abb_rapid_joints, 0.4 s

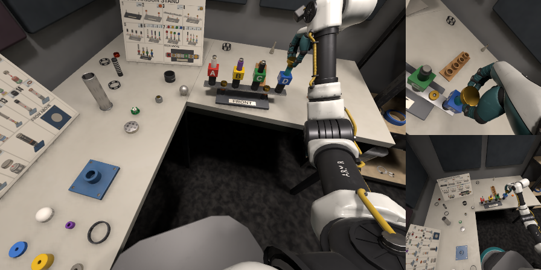R joints 56 42 83 28 -98 11, 571 -535 213, 2 0 -100, 93 -37 2, 34, tips 15 21 124, 23 70 126, 6 70 125, -10 43 56, -22 42 51. Torso joints 255. Base. Head -18 48. Camera 121 -30 542, 55 -20 -81, -31 -95 3
MoveAbsJ [56.5,41.9,83.2,27.9,-97.5,10.7], vmax, fine, tool0;
g_MoveTo 33.7;
Set_thumb [15.4,21.2,123.9];
Set_index [23.5,69.6,125.5];
Set_middle [6.5,70.1,125.2];
Set_ring [-10.0,43.1,55.8];
Set_little [-22.1,42.2,50.7];
Set_torso [255.2];
Set_base [0.0,0.0,0.0];
Set_head [-18.0,48.1];

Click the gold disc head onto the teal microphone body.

MoveAbsJ [56.1,42.1,83.5,28.2,-97.3,10.9], vmax, fine, tool0;
g_MoveTo 18.7;
Set_thumb [15.9,34.7,121.4];
Set_index [23.0,63.1,124.0];
Set_middle [6.0,63.6,123.2];
Set_ring [-10.2,43.3,55.6];
Set_little [-21.7,42.2,50.6];
Set_base [0.0,0.1,0.0];
